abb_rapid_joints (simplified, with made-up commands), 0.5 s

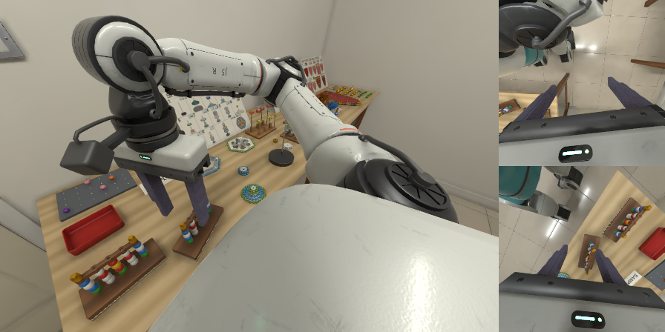R joints 104 50 -77 127 -68 103 -24, 323 -183 206, 0 0 -100, 97 25 0, 70. L joints 20 116 29 137 -35 101 -126, 195 285 290, 0 0 -100, 0 100 0, 128. Torso joints 289. Base. Head -60 39. Camera 113 -74 488, 39 -67 -63, -87 -50 0
T_ROB_R: MoveAbsJ [103.8,50.1,-76.8,126.8,-67.9,103.2,-23.8], v10, fine, tool0;
T_ROB_R: g_MoveTo 70.1;
T_ROB_L: MoveAbsJ [20.2,116.2,29.0,136.5,-35.4,100.8,-125.6], v10, fine, tool0;
T_ROB_L: g_MoveTo 128.0;
Set_torso [288.7];
Set_base [0.0,0.0,0.0];
Set_head [-59.9,39.4];

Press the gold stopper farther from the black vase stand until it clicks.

Stop;
